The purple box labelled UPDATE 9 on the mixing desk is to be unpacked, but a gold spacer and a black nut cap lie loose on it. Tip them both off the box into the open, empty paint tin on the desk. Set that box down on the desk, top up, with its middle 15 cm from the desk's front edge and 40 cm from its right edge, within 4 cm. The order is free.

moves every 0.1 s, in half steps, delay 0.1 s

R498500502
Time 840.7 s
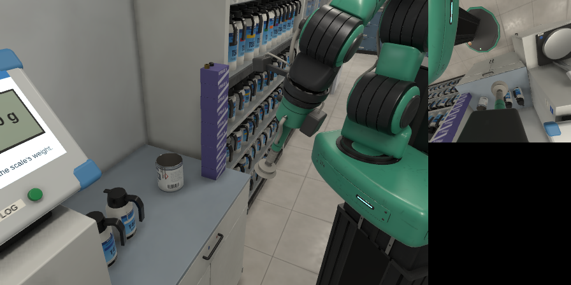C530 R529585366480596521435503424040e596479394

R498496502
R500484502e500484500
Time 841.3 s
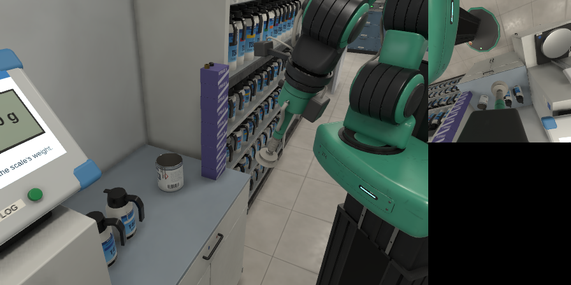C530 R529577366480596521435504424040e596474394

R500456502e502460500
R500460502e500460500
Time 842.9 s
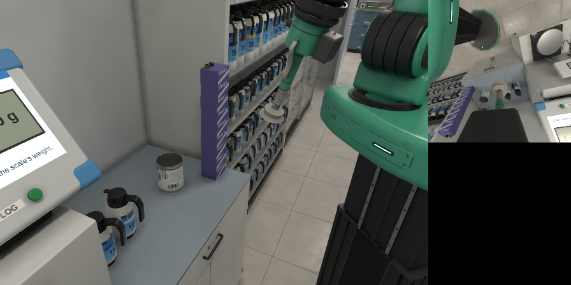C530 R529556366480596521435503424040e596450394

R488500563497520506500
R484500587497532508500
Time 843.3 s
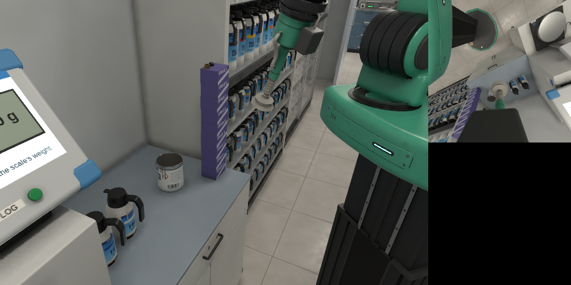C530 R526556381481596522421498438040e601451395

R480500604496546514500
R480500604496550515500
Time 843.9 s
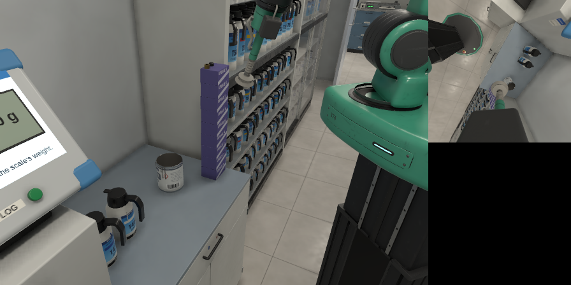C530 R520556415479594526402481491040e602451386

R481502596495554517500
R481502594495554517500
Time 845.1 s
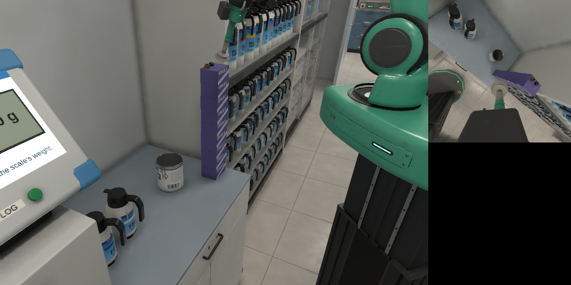C530 R508558477478591535474459588040e572453403

R482504600492550523500
R482504602493548521500
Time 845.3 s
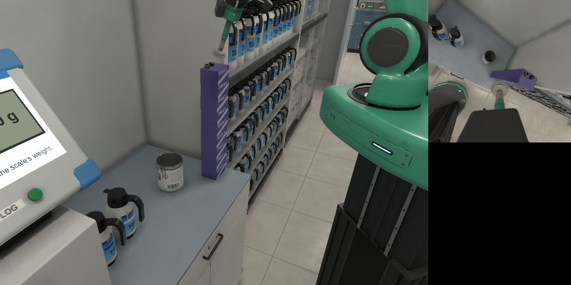C530 R506558489477590537495461592040e568456410

R482504600493546519500
R482504600493544519500
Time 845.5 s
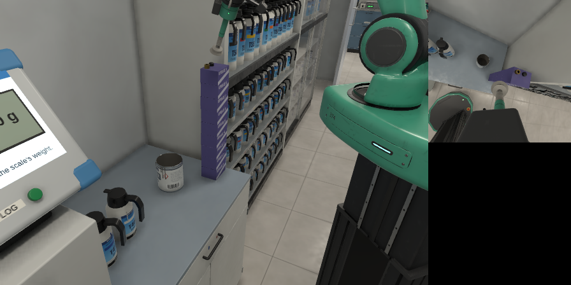C530 R504559500477590538515465593040e564459417

R483504598493540519500
R483504597493536517500
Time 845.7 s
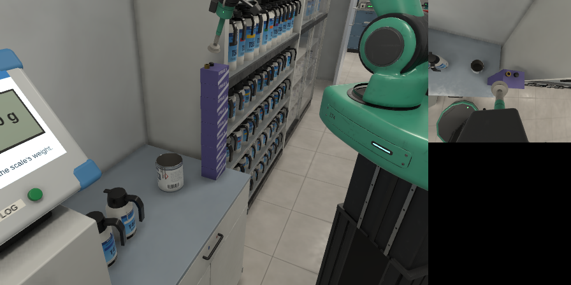C530 R502560512477590538533470590040e561464424

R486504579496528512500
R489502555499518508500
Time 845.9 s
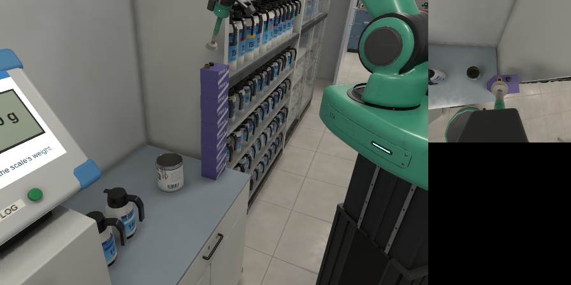C530 R500560522477590538546475585040e558470432

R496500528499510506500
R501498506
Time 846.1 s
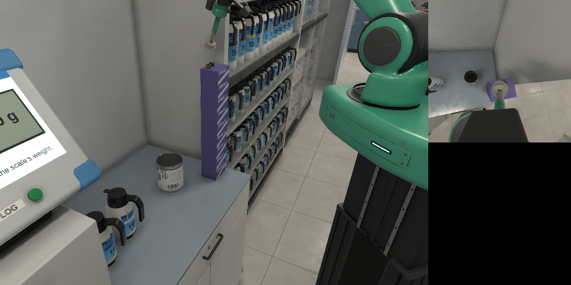C530 R499561528477589539551477583040e556475436

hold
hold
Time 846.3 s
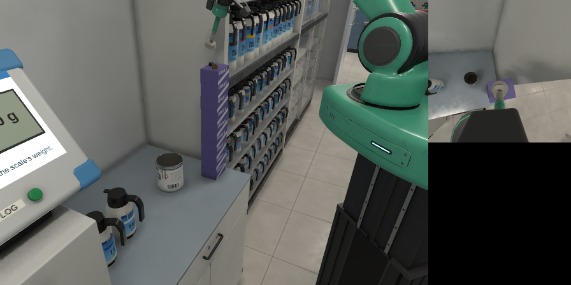C530 R499561528477589539552478583040e556475437

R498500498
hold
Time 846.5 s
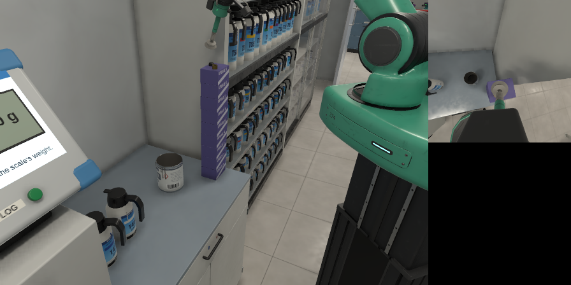C530 R499560528477589539552478583040e556475437

R502500500
R511506506498500498500
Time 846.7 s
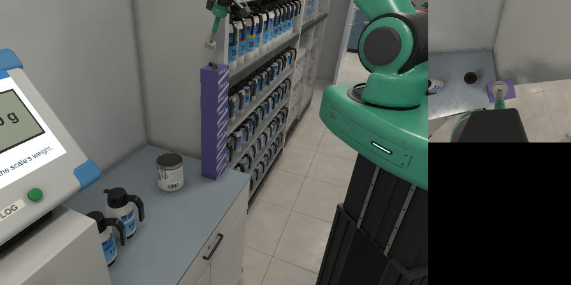C530 R499561528477589539552478583040e556475437

R524516514495500495500
R536528526491500493500
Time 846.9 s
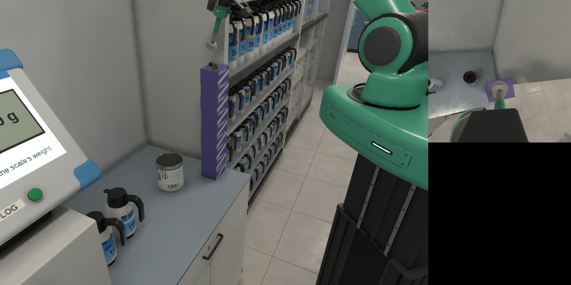C530 R501562529478590538551478583040e556476438

R543540533487500492500
R540552529485500490500
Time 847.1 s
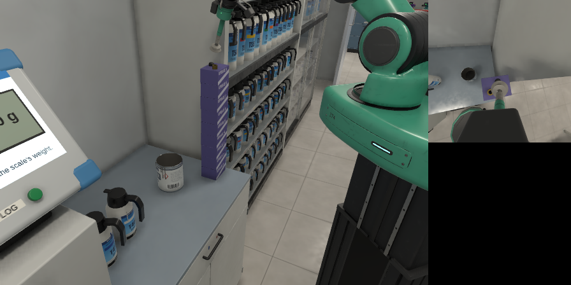C530 R505566533481592534551480584040e557479441

R531556521487500490500
R517548511491502493500
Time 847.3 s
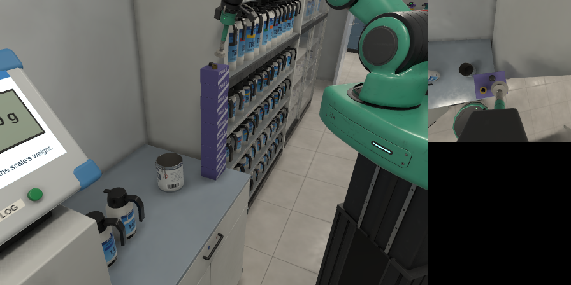C530 R509572536484595528550483585040e556486447

R504536501495502495500
R498526498498500498500
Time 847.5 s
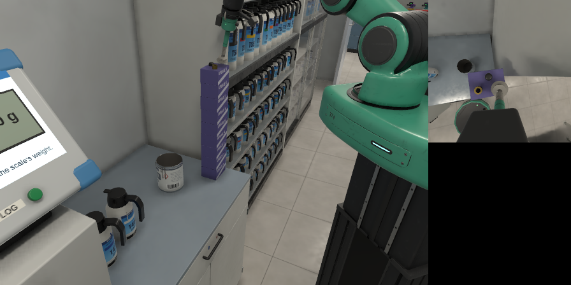C530 R511577537487596525550485585040e556492450

R496522499
R495518505
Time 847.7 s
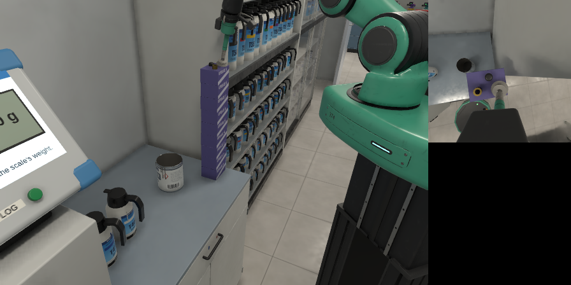C530 R510580537487596525550485585040e555494451

R497516506
R497510504
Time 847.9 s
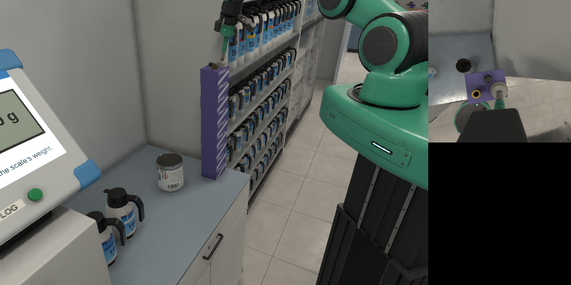C530 R510582538487596525550485585040e555496452

hold
hold
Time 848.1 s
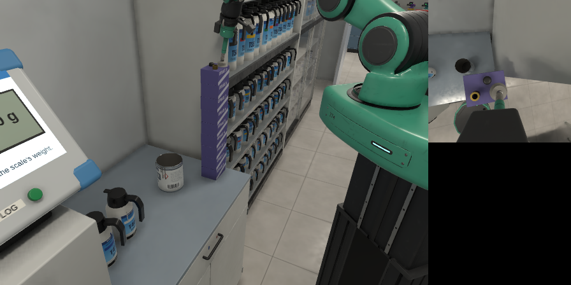C530 R510583539487596525550485585040e554498453

R501498496500500500460
hold
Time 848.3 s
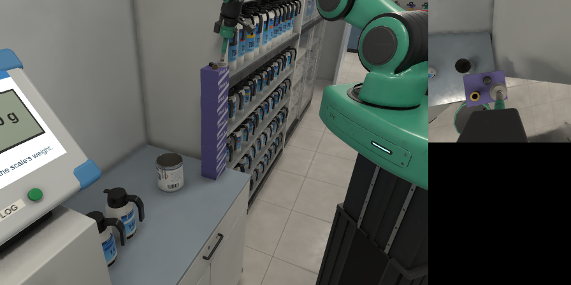C530 R510583539487596525550485585040e554498453

hold
hold
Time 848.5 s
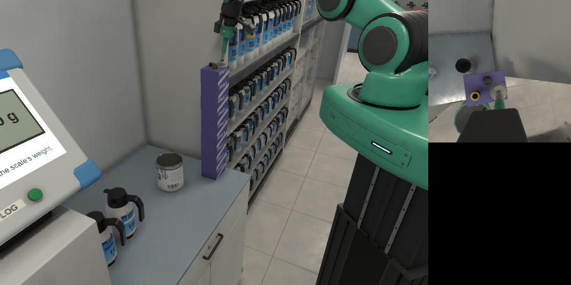C530 R510583539487596524550485585000e554498453

hold
hold
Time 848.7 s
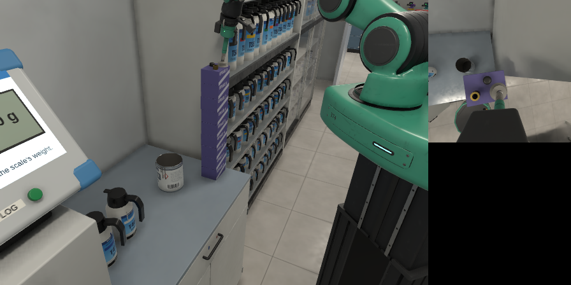C530 R510582538488596524550485585000e554498453

hold
R491502509
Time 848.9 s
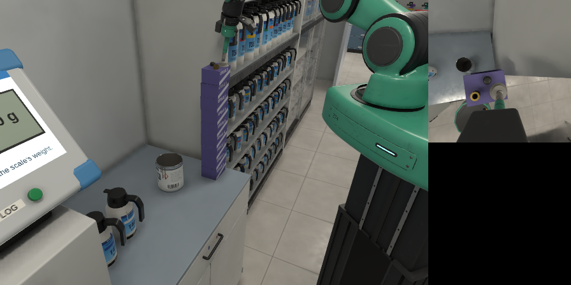C530 R511582537488596524550485585000e554499453

R493490507
R495480503506500503500
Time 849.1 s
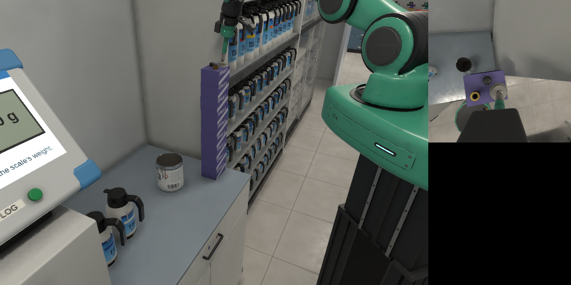C530 R510582538488596524550485585000e554500454

R498470502
R498474500506500503500
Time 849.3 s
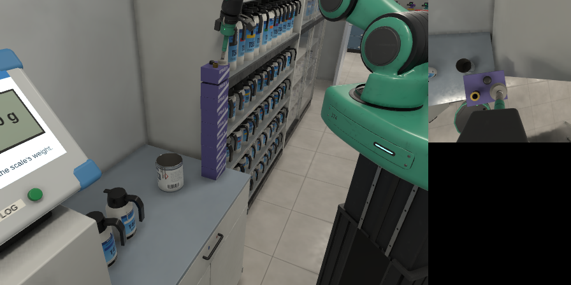C530 R510580538487596525550484585000e554498453

hold
R495500505
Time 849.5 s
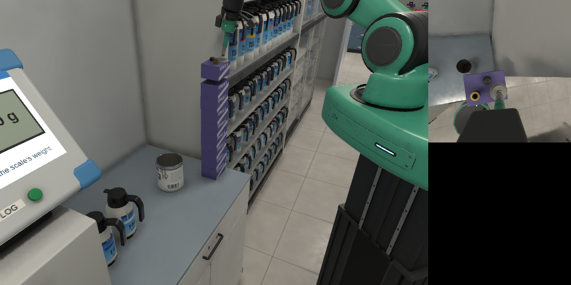C530 R510577537486595527550483585000e555495452

hold
hold
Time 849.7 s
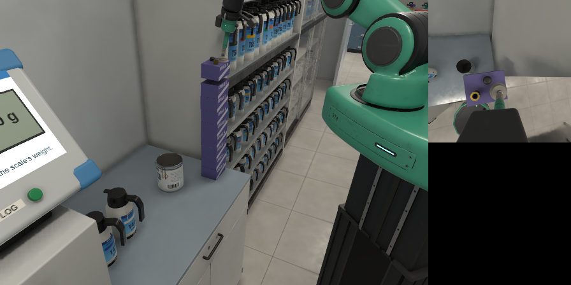C530 R510577537486595526550484585000e555495452

hold
hold
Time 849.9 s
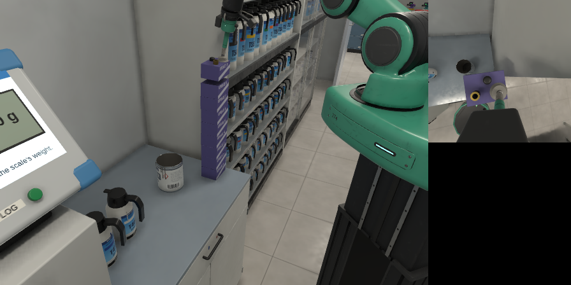C530 R510577538486595526550484585000e555495452

R493500505
R491500507
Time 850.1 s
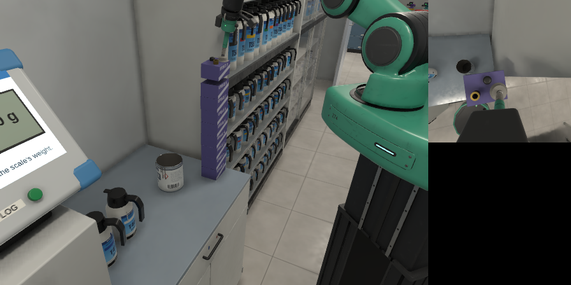C530 R510577538486595527550484585000e555495452

R493502507
hold
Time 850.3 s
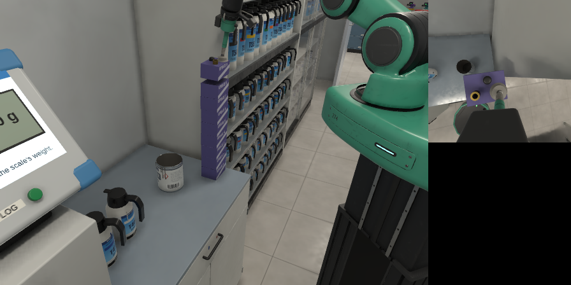C530 R510577538486595526550484585000e554496452

hold
R478498499504500503500
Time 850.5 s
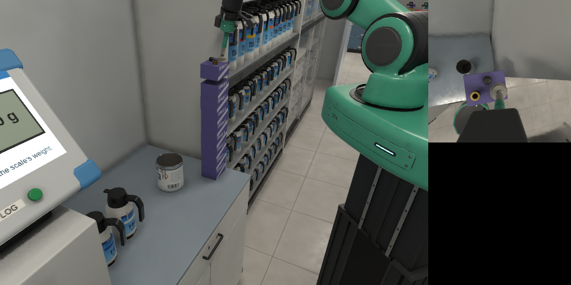C530 R510577538486595526550484585000e554496452

R457498491
R434498482506502503500
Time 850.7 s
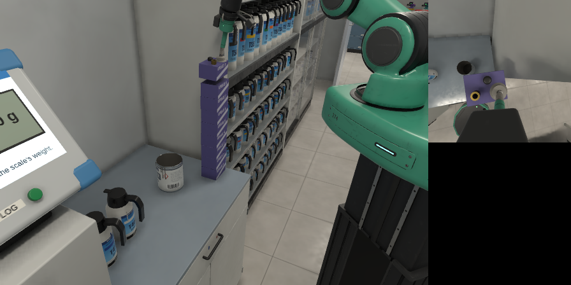C530 R507577537486595527550483585000e554496452

R415498477507504505500
R401498472507508507500
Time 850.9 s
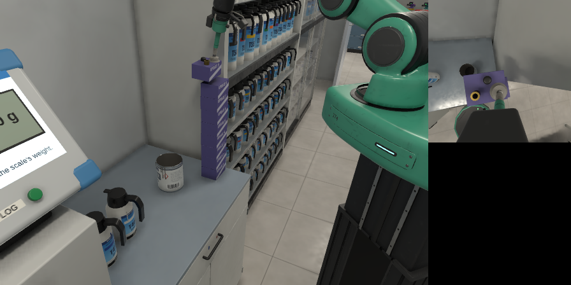C530 R500577534485595529551482584000e551496450

R397502470505510507500
R407518473503512507500
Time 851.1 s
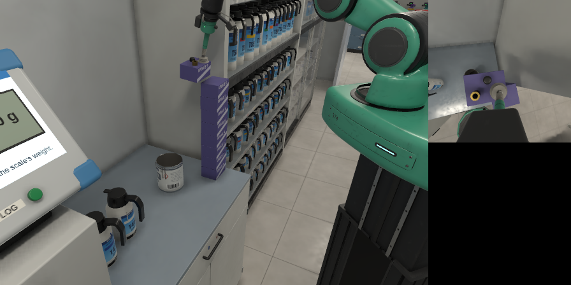C530 R489577530484594531555482582000e546497448

R424536480501512506500
R453562489499512504500
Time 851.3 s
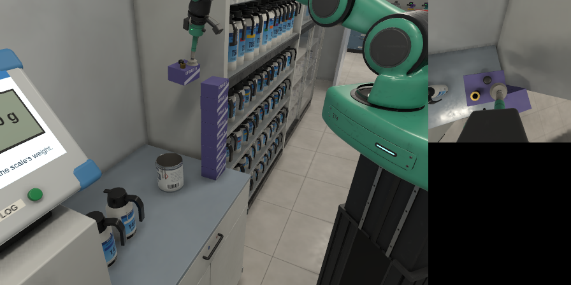C530 R480579527484593532559483579000e541502446

R478580499498510500500
R490586502500508498500
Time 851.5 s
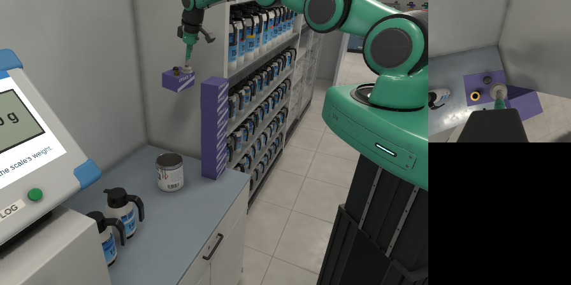C530 R477587525485594531562484577000e538508446

R489580504505506497500
R489560504507504497500
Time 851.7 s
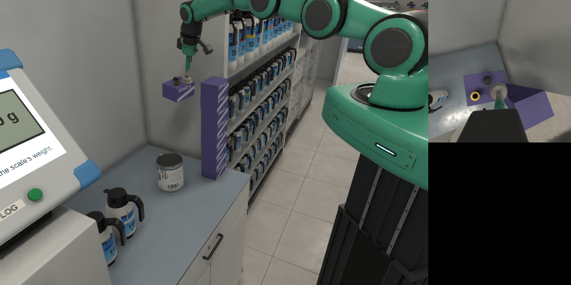C530 R476596525487594532564484575000e536515447

R491540503
R493518507504500499500
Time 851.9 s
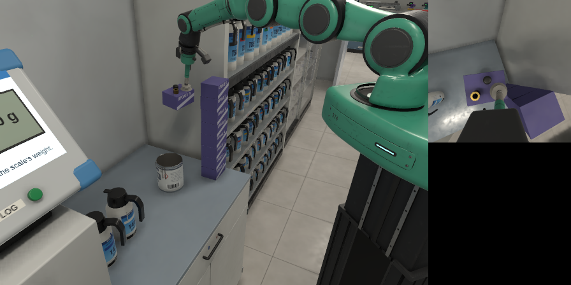C530 R476602525489594533565481574000e535520446

hold
hold
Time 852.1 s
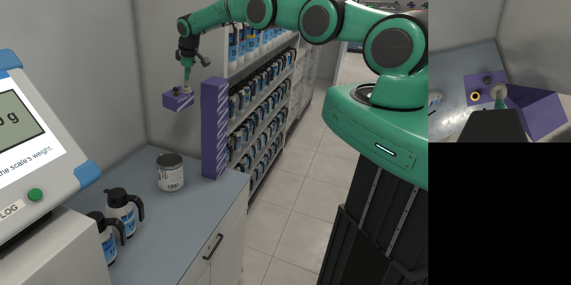C530 R476604525490594534565481574000e535521446

hold
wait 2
R493502507
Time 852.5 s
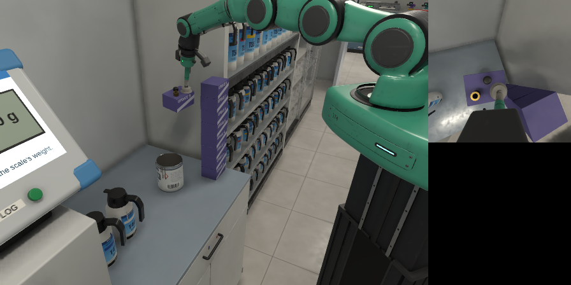C530 R476604525490594534565480574000e534521446

R491502507
hold
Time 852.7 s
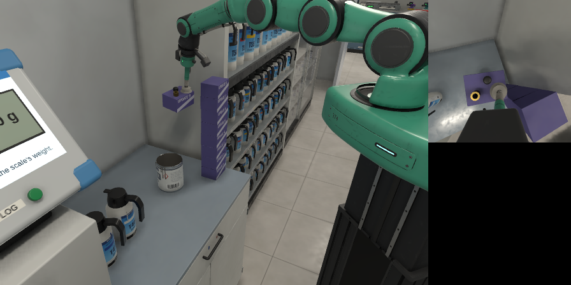C530 R476604525490594534565480574000e534522446

hold
R493502507
hold
R493504507
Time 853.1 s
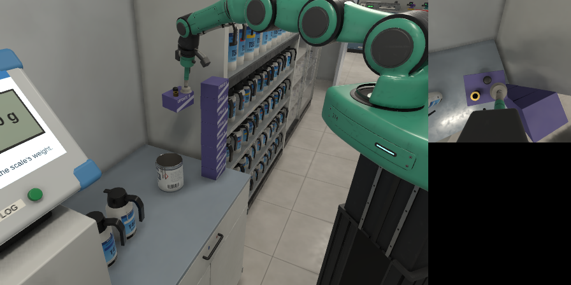C530 R476604525490594534565480574000e534522446

R493512507
R493524507e500512500
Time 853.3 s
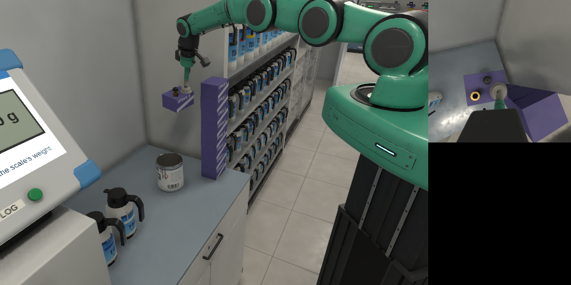C530 R476604525490594534565480574000e534522446

R493534507e500524500
R493542505e500526500
